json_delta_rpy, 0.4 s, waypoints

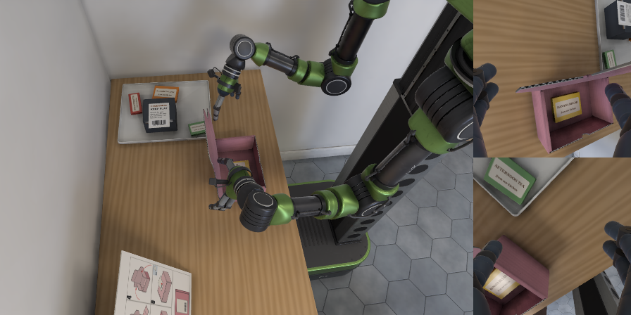R 467 -235 127, 5 0 -100, -64 -77 -3, 114, tips 0 -66 145, 12 65 147, -12 65 147. L 535 122 205, 40 -44 -80, -21 -90 39, 121, tips 0 70 145, 12 -68 146, -12 -68 146. Base. Camera 589 595 1123, -11 -52 -85, -99 14 4

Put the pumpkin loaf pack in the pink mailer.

{"right": {"position": {"x": 96.3, "y": -110.7, "z": -18.5}, "rotation": {"roll": 0.3, "pitch": 1.4, "yaw": -30.9}, "thumb": {"thumb_x": 0.0, "thumb_y": 0.2, "thumb_z": 0.0}, "index": {"index_x": 0.0, "index_y": 0.3, "index_z": -0.1}, "middle": {"middle_x": 0.0, "middle_y": 0.7, "middle_z": 0.1}}, "left": {"position": {"x": 0.2, "y": -0.3, "z": -0.1}, "rotation": {"roll": 0.1, "pitch": 0.0, "yaw": 0.0}, "grip": 0.95, "thumb": {"thumb_x": 0.0, "thumb_y": -0.4, "thumb_z": -0.1}, "index": {"index_x": 0.0, "index_y": -0.3, "index_z": -0.1}, "middle": {"middle_x": 0.0, "middle_y": 0.0, "middle_z": -0.2}}}
